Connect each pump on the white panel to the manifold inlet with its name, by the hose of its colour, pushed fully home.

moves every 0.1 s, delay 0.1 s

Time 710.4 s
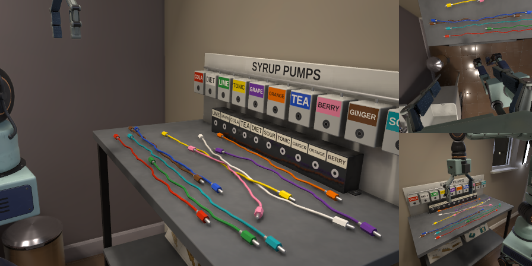C516 R407505500500600500564500423138e397440414

hold
B502503495
B507509484
B513517470
B517524459
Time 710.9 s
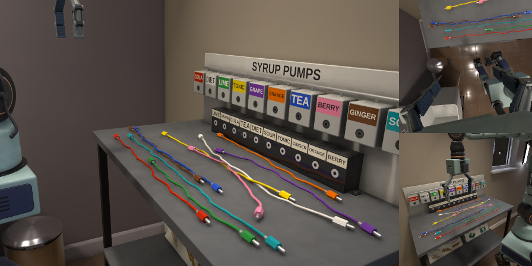C516 R409505502500600500561500421138e398440415

B520527453
B519526455
B516521463
B510513476
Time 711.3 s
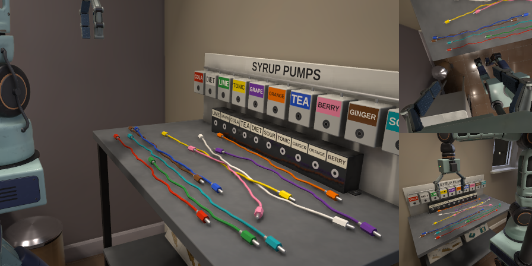C516 R423505513499600500550500414138e399440428

hold
hold
hold
hold
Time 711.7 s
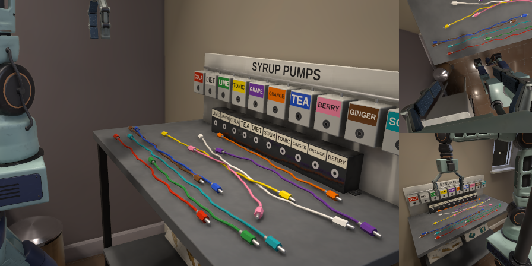C516 R426505515499600500548500412138e400440432

hold
hold
R508503496501502499460
R517507491501505499460
R527511485502508498460
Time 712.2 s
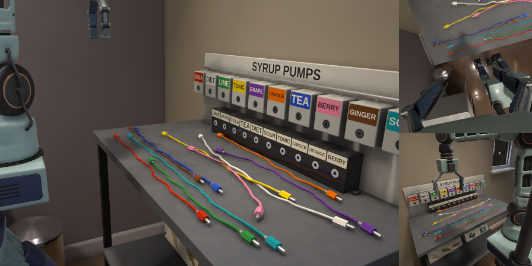C516 R427505514500600500547500412137e400440431

R534514481502511497460
R540516478503512497460
R544518476503513496460
R546519475502514496460
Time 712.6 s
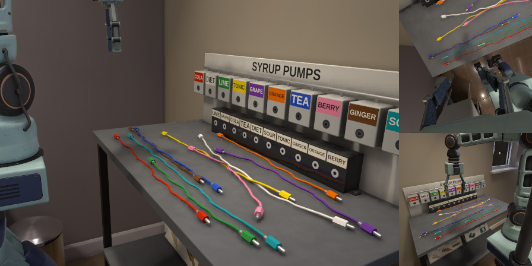C516 R441511506504600503533502406086e399440426

R545518475502514495460
R544519476502514495470
R544519475502514495500
R546519475501514495500
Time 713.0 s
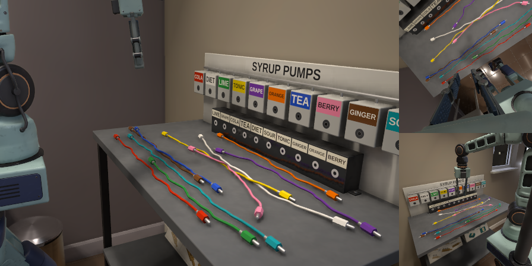C516 R460520495511599505513504401028e399440423

R545518477501514495500
R545519477501514495500
R545519476501514494500
R546519475501514494500
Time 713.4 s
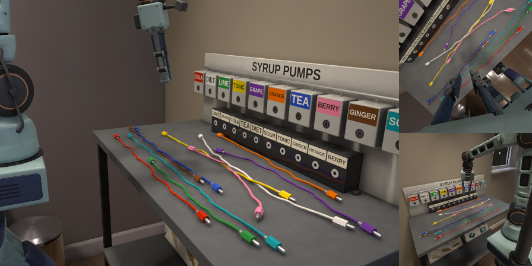C516 R480528484518598504491506401027e402440426

R545519476500514494500
R545519477500514495500
R545519478500514494500
R546519477500515494500
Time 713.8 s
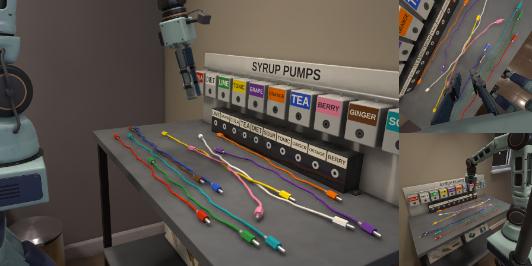C516 R500537473526597500471508405027e410441433

R546519477499515494500
R546519477499514494500
R546519477499514494500
R546519478499514495500e530517526
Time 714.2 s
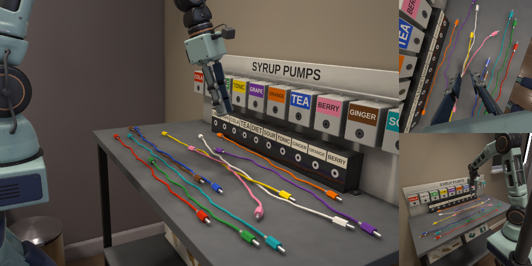C516 R520545462532594492451510414027e421445442

R546519479498514495500e532520526
R546519479498514495500e534522523
R546519478498514494500
R546519479498514494500
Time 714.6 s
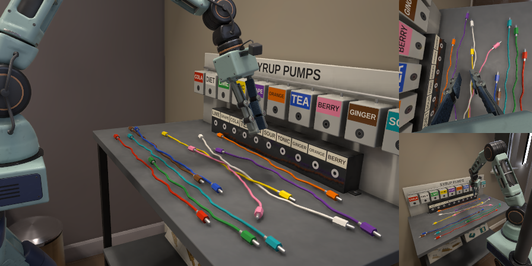C516 R540554452535592482434511426027e436453452

R546519479498514495500
R546520479497514495500
R545520480497514495500
R540521483497513496500
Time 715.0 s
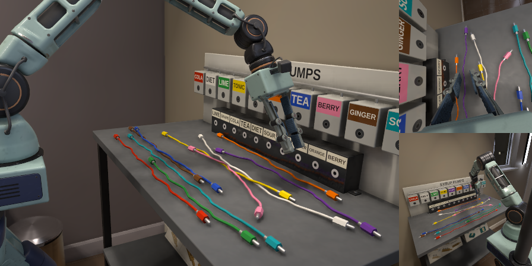C516 R559562441536589471420513442027e453468459

R534522485498511496500
R521520492499507497500
R509515497499504498500
R502508499
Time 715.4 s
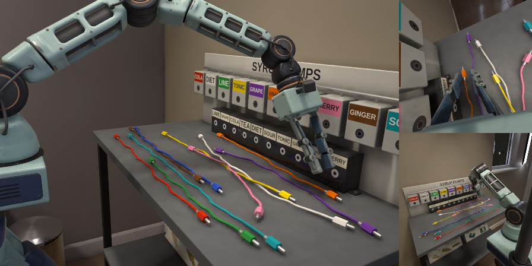C516 R574571435534586462412515455027e466484461

R501505501
hold
hold
hold
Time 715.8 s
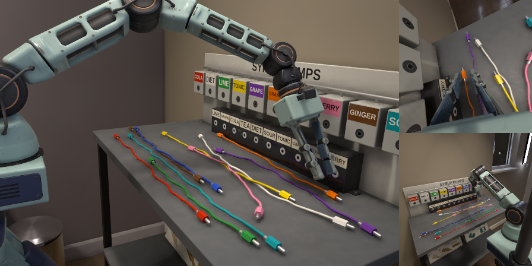C516 R574574434534586461411516457027e467487461

hold
R506505500500499500500
R511511500500498501500
R512518499500497502500
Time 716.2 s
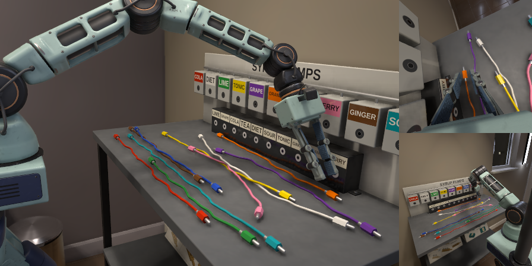C516 R576575434534586462412516456027e468487461

R510521499501497501500
R506520500
R502515501
R500509500
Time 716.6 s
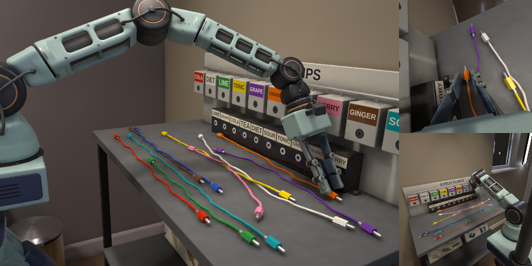C516 R580584434534586463413515453027e472494459

R499506499499500501500
R498503499498500504500
R496503497496500507500
R494503496495500509500
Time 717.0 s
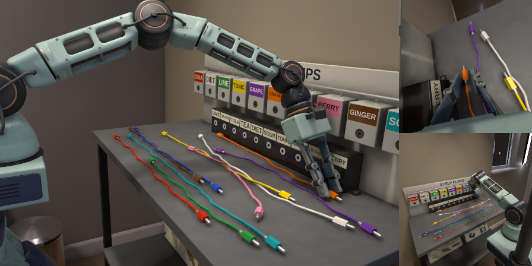C516 R579586434531587461412510453027e474497459

R494503497495500509500
R497503498
R499502499499500502500
hold
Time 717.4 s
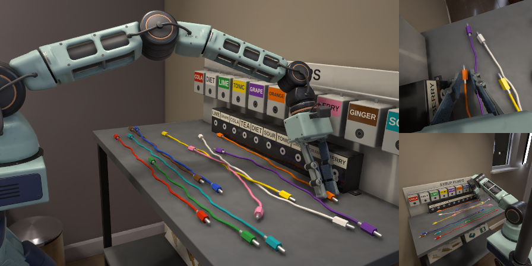C516 R577586433523587457412500452027e477502458

R500502499500500500473
hold
R499502499
hold
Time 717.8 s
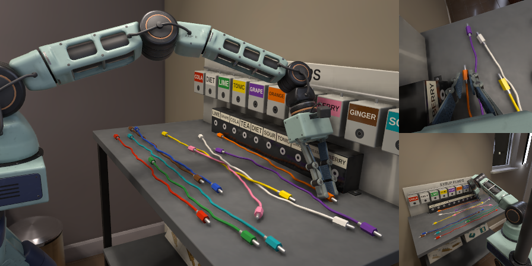C516 R577586433523587457412500452017e477503458

hold
hold
hold
hold
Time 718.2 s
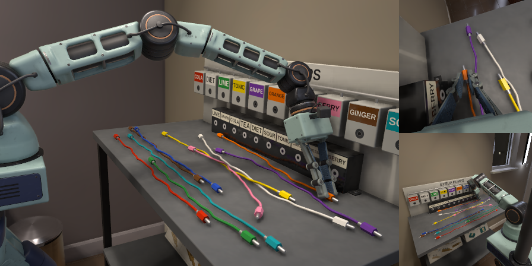C516 R577586433523587457412500452015e477502458

hold
hold
R497497499
R495491497500499501500
R494484497499494500500
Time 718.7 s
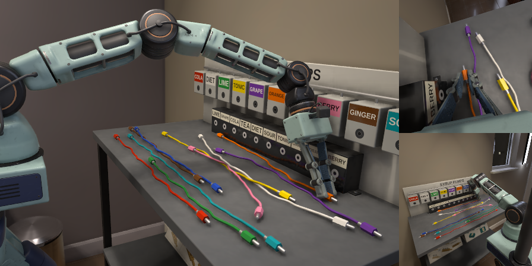C516 R576586433523587457412499452015e476502458

R493482498500489500500
R493482499500485500500
R494484499500483500500
R494485500500483500500
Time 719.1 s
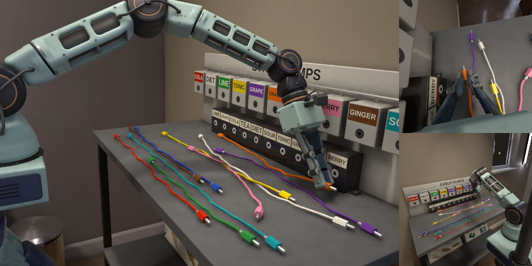C516 R573578432530587461422499437015e471490458

R494484501500483500500
R494484502500482501500
R495485504500482501500
R495486505500482500500
